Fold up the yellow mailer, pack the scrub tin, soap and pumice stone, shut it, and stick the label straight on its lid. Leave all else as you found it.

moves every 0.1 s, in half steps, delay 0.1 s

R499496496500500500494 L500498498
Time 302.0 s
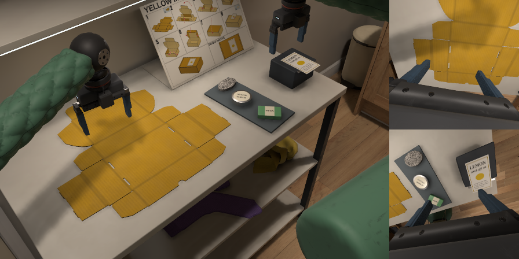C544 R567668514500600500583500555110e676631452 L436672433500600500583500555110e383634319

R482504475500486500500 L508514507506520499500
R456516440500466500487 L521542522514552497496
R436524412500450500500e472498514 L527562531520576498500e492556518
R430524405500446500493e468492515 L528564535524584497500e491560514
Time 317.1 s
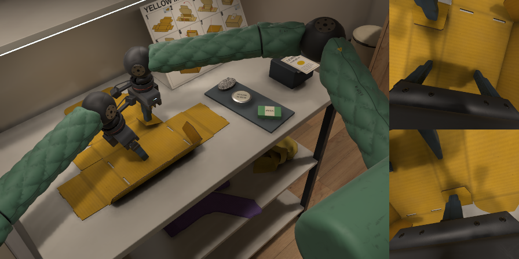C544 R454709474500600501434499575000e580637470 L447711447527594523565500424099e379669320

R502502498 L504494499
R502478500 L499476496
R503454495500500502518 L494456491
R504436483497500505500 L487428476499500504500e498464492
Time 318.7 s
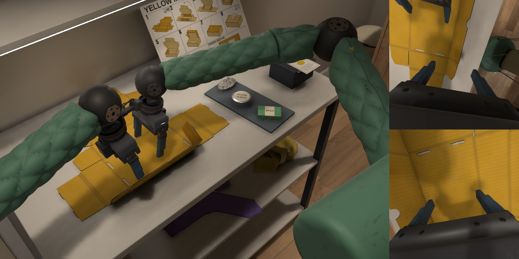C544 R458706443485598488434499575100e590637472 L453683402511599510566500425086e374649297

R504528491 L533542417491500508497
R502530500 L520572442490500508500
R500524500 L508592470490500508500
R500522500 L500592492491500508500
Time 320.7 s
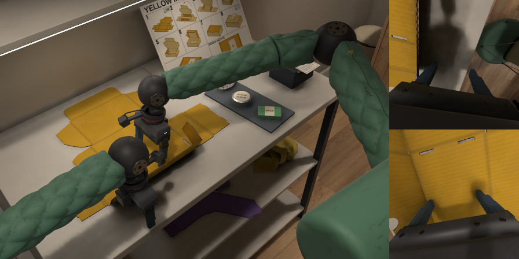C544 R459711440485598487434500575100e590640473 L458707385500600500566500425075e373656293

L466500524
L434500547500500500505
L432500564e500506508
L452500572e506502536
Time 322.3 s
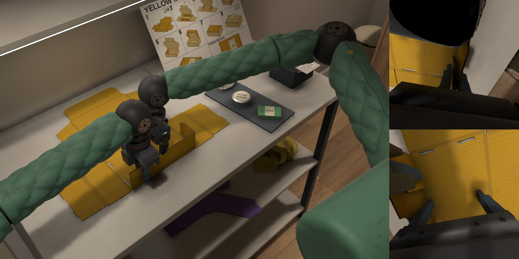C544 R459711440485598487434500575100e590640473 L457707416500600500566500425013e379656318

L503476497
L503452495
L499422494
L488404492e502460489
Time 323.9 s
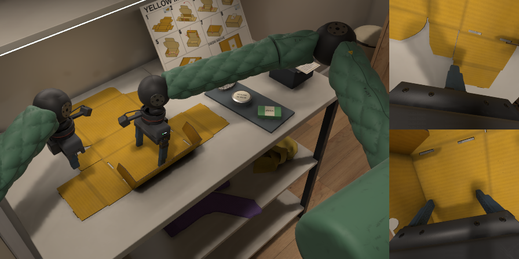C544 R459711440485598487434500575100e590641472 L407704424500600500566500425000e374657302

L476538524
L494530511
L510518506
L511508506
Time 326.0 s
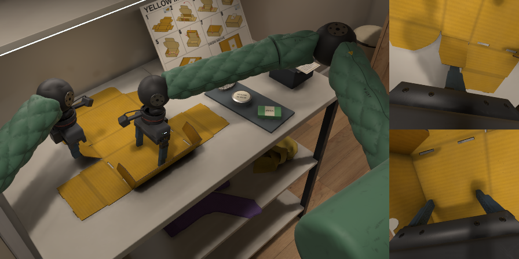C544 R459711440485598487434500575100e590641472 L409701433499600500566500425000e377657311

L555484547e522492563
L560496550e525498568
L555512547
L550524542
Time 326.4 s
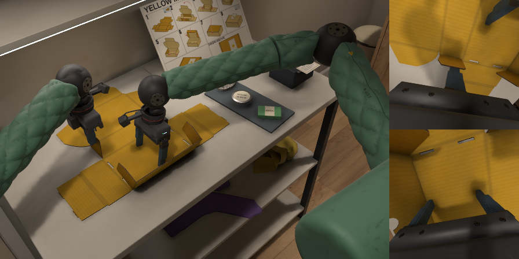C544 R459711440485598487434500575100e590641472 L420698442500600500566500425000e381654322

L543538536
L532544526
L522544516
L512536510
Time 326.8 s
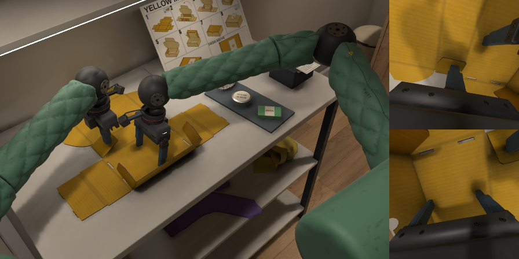C544 R459711440485598487434500575100e590641472 L428708449500600500566500425000e384658331

L505520503
L502502500500500500519
L500472498e503490505
L500444498500500500540e506474507
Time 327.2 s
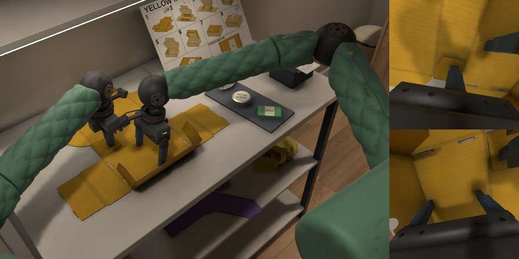C544 R459711440485598487434500575100e590641472 L428708450500600500566500425001e384659332

L500432498500500498540e505472505
L502442498497500497540
L500446498495500497538
L497448497495500497540
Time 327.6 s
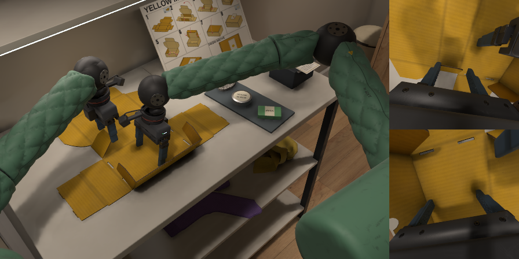C544 R459711440485598487434500575100e590641472 L428697450501600499566498425072e385654332

L490450490495500495529
L480460482495500495510
L464494467493500495500e489506476
L454530457492500493500e483520467
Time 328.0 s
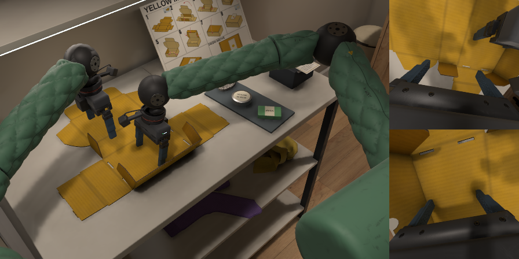C544 R459711440485598487434500575100e590641472 L425689447504600495566494425110e385651331

L466562466
L488566484
L503546497
hold
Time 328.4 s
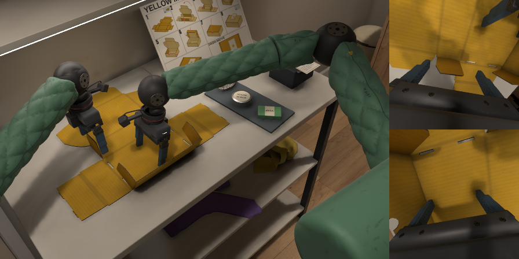C544 R459711440485598487434500575100e590641472 L420701442507599492566490425110e382656325

hold
hold
L510500490
L519500482
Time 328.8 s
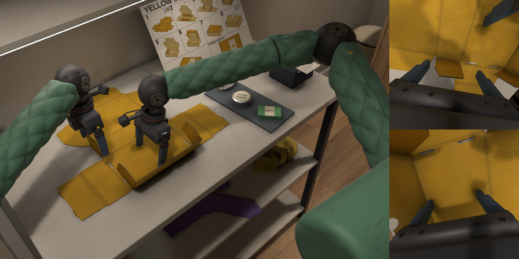C544 R459711440485598487434500575100e590641472 L420701442507599492566490425110e381657325

L520492479
L517482482
L520472479
L525466474e502484500
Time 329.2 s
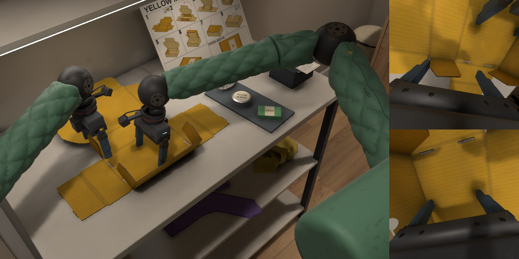C544 R459711440485598487434500575100e590641472 L423699438506600493566491425110e381657322

L532466467495502497500
L537468461
L542476456492500493500
L543484454492500493500
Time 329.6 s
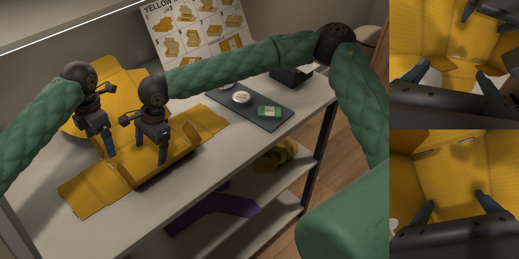C544 R459711440485598487434500575100e590641472 L428692432506600493565490425110e380653319

L543494452492500493500
L543500452492500493500e496504489
L540508457
L533514464
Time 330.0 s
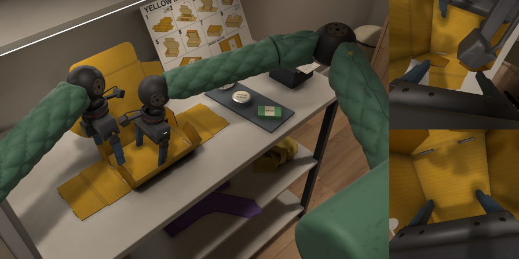C544 R459711440485598487434500575100e590641472 L436691423509599489565486426110e379653316

L520516479500500502500
L509514494503500503484
L499512504
L494510510500500500467
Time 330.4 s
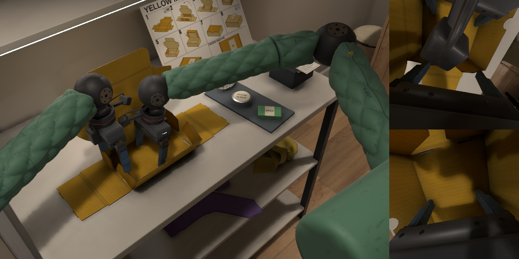C544 R459711440485598487434500575100e590641472 L439693419507599491566489425109e378653313

L492512512
L494510510502502502476
L493512508507502505500
L495512505510500508492
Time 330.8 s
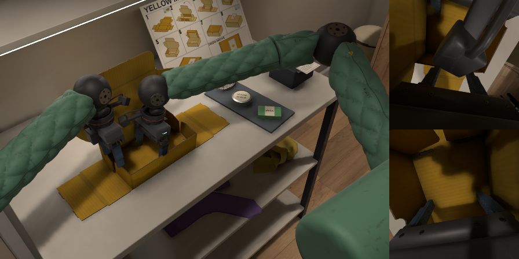C544 R459711440485598487434500575100e590641472 L437695421506600494565492425060e378654313

L499516504508500509500
R500526498 L502518502508500507500
R500512498 L504522499505500505500
R500496498 L503524497
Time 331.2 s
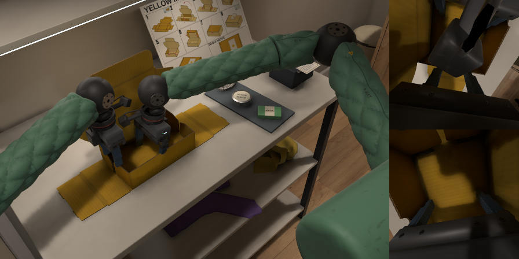C544 R459711440485598487434500575100e590641472 L437695422501600499566499425049e378654312

R502478502 L503524497500500502500
R509456504500498502489e512488499
R525426511e528472498
R541408518500504502480e542466497
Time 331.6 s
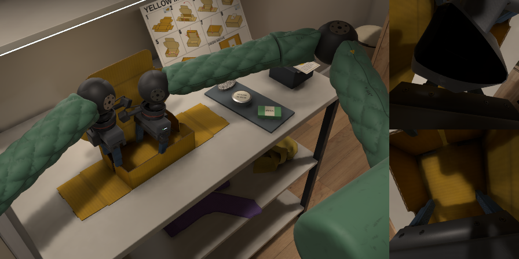C544 R460706441484598487434500575089e591640472 L437695422500600500566501425049e377654312

R555408529500520498500e554460494
R563420537499536494488
R573438552498554492500
R579460563500562490489e570476493
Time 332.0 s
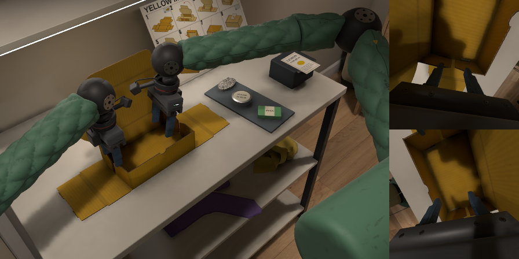C544 R471689447484598489448501585065e603630471 L437695422500600500566501425049e377653312

R583478572500568490500e570478491
R583490574500568490488e566486492
R583498574500568490500e562494493
R583498574499568488489e558496492
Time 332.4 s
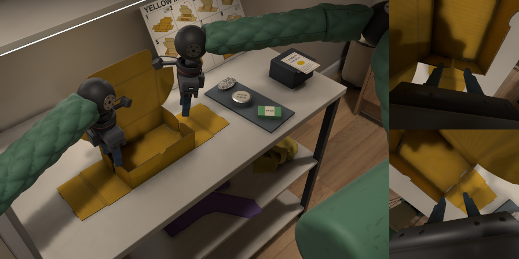C544 R488685462487599496494503600042e619625469 L437695422500600500566501425049e377653312

R582500574499566488500e551496491
R580506575500568490488e547500492
R573524572500568490500e538508496
R565546566500566490490e525516501
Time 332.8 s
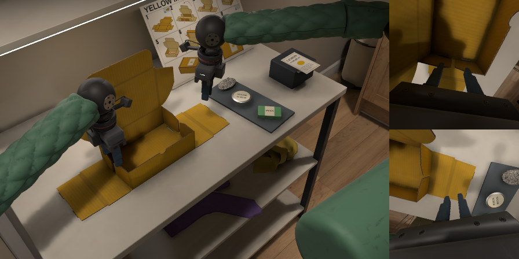C544 R504686477493600500541503591019e632624466 L437695422499600500566501425049e377654312

R544572554500562490500e504524507
R525588540500552492492e486528513
R512588526501532494500e479530515
R506574517
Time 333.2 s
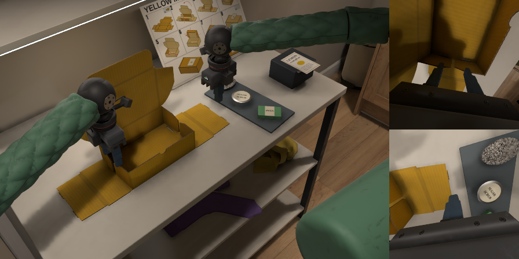C544 R512702488500600500574500568000e636627467 L437695422499600500566500425049e377654312

R501554504
R495534497
R492516491500500500500
R490506490
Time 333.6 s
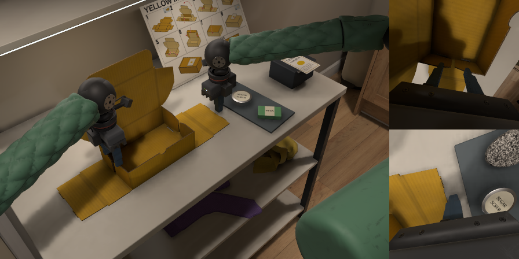C544 R512712489501600500575499566000e634632469 L437695422499600500566501425049e377653312

R490500490
R490500490
hold
hold
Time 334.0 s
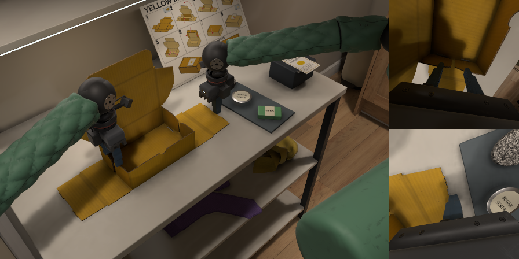C544 R511712488501600501575499566000e633632469 L437695423499600500566501425049e377653312

hold
R497498495
hold
R495492495
R494488493498500502500
R494482493493500508500
R494478491489500515500e513512501
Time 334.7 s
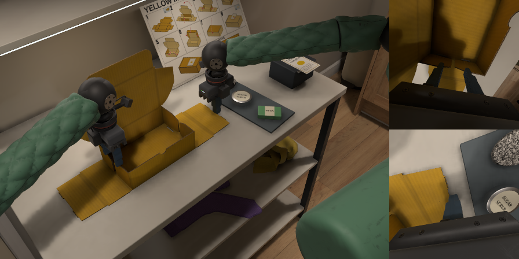C544 R511712488501600501575499566000e633632469 L437695423499600500566500425049e377653312

R492472490479498525500e531528501
R489466488472500533500e541540501
R484464485467500538500e541548501
R477464478467500538500
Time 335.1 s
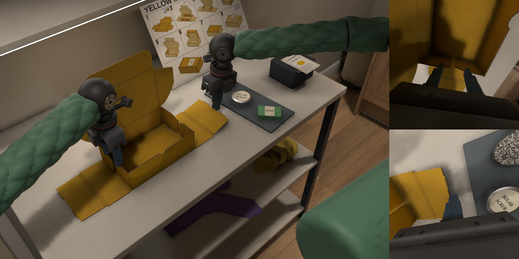C544 R510707487487598488574518565000e640636468 L437695422499600500566501425049e377653312

R464472467474500530500
R454484459482500520500
R444498451490498512500
R451506455e462508512
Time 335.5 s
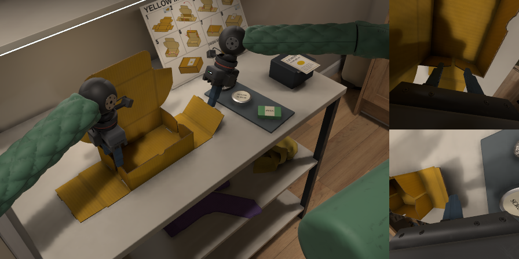C544 R503702481467590471567544559000e643643469 L437695422499600500566501425049e377654312

R472518473500500500500e471502508
R492526490502502498510
R492506493508504498500
R484466491516506501532
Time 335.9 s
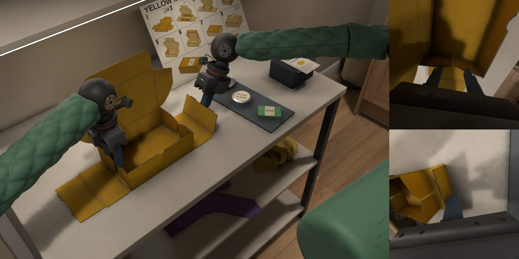C544 R498704477466590471568544559000e640643470 L437695422499600501566501425049e377654312

R472438484525508501500
R462440475529508502528e468442493
R453456471528510508500
R446474467524510515524
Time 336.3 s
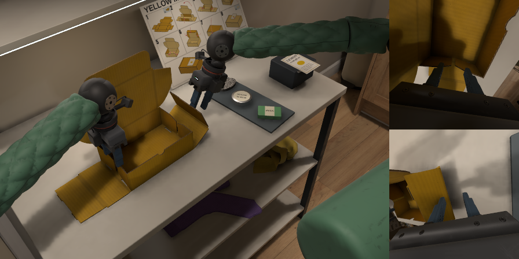C544 R494696474465593486570536562052e638635469 L437695422499600500566501425049e377654312

R446494467519512521500
R446506469517512523478
R443506463525512521500e457480501
R441504462533510511500e436458497
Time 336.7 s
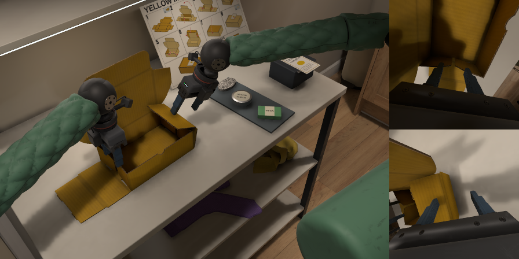C544 R481694467451587504570536561077e632629468 L437695422500600500566501425049e377654312

R451514472545510499500e413446494
R466528485552508487504e400446491
R485534497550504477500e401452489
R498536502539502471500e412464488
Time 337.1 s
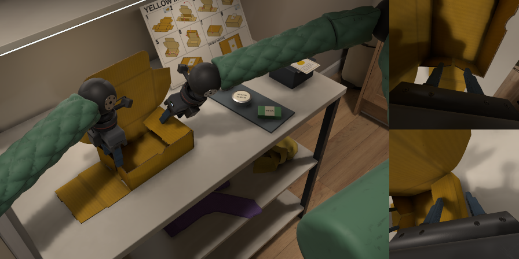C544 R473696462452583530574519565055e620620467 L437695422500600500566501425049e377654312

R508534507524502478494e440484495
R510532508510500490488e470504502
R512526510503500495500e489514506
R514516509501500496484
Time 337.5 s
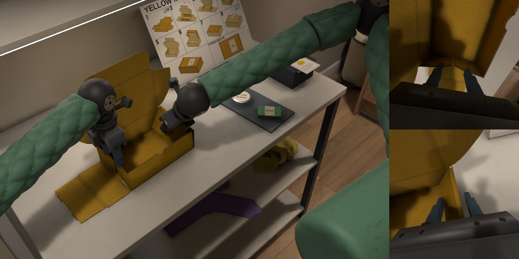C544 R474704463464582545575497566046e609615465 L437695422500600501566501425049e377654312

R512506508
R514500509503502497485
R515498511
R513496512503502497490
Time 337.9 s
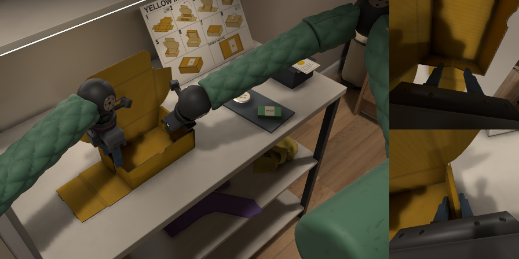C544 R475705464465582546575495566022e609616466 L437695422500600501566501425049e377654312

hold
R505498505502500498500
hold
hold
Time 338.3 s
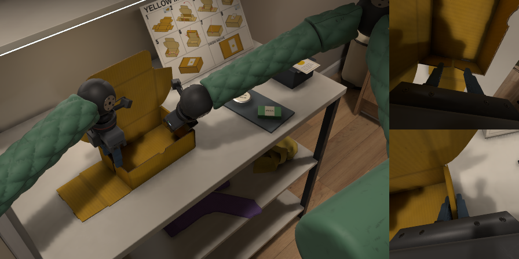C544 R476705465465582546575494566014e611616465 L437695422500600500566501425049e377654312

R501506506
R499514506
R499522506
R501524504 L502520500
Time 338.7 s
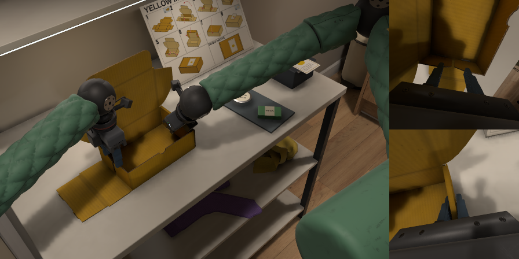C544 R476707465466582546575494566014e610617466 L437695422499600500566501425049e377654312

R500526502e483512506 L502504500
R502528502500502500494 L504486499
R501528504 L502468500e503488505
R501528504 L497454497500498500491e502482500
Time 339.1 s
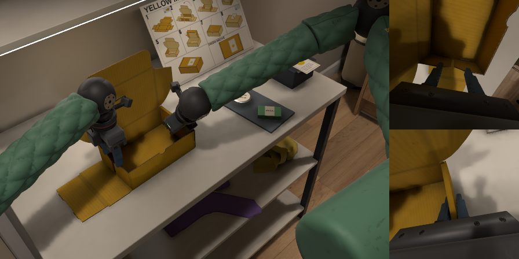C544 R476708465467583545575495566013e609617466 L437694422500600500566500425052e378653312

L476462476500486500500e494486473
R501528506506500501500 L451480455500468500484e486498444
R499528504508500500495 L437492444500446500500e482504428
R499528504 L439492446500432500493e485504432
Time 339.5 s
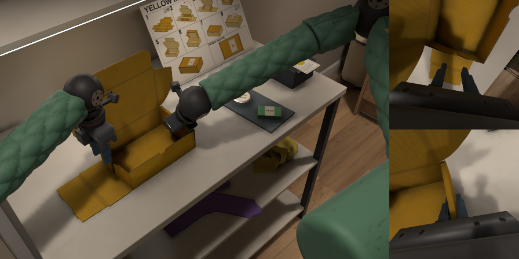C544 R476708465466583544575496566011e609617466 L429688414500600500580500440036e375650302

L443494447500424500500e488504435
L446498448500422500492e490504437
L446506448500420500500e492506436
L446516450500420500493
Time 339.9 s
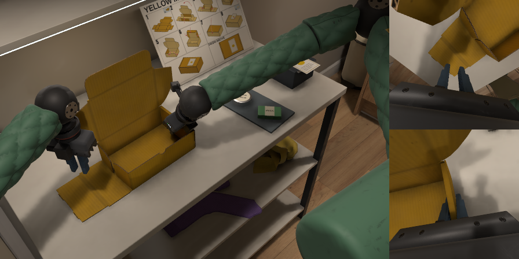C544 R476708465466583543575496566011e609617466 L418688405500600500599500485021e373650291

L451530455500420500500
R501528506508502500504 L459544460500422500494
L469558468500422500500e496524462
L476566476498424500494e496524472
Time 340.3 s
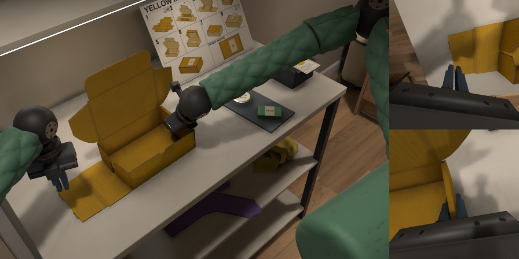C544 R476708465466584543574496567011e610618466 L408695396500600500592500540006e372654277

L485564487500448500500e499518484
L492562491500474500500
L500546498500490500500
L505534503
